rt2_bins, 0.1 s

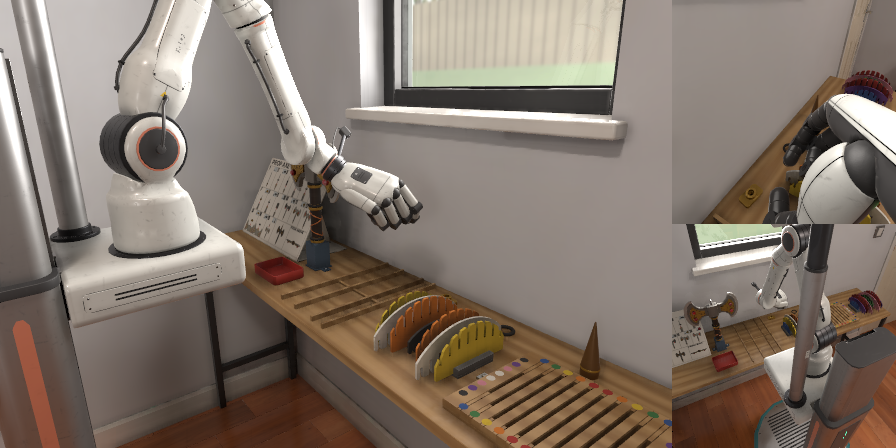R 598 -54 217, 54 4 -84, 22 -97 10, 16, tips 24 40 155, 24 93 157, 9 62 106, -14 57 94, -31 55 84. Base. Camera -131 -900 555, 52 80 -29, 83 -55 -4

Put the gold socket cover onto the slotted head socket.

0 136 121 113 127 139 137 224 128 128 128 128 128 128 128 128 128 128 128 128 128 128 128 128 128 128
